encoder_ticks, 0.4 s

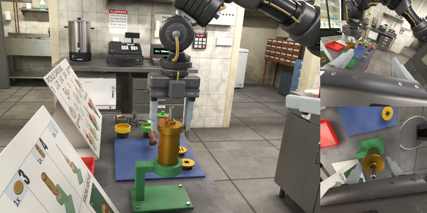R joints 115 9 -128 78 -62 31 75, 612 -156 202, 0 0 -100, -99 12 0, 69. L joints 46 44 -29 127 -50 15 -97, 447 83 329, 7 -99 -14, -99 -8 8, 110. Torso joints 796. Camera 836 415 431, -31 -90 -29, -95 31 5
3359,2155,588,2933,1346,2402,2899,69,2576,2545,1719,3491,1477,2213,946,110,796

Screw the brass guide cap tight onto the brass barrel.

3357,2155,589,2932,1344,2401,2242,69,2575,2546,1720,3491,1477,2214,945,110,797
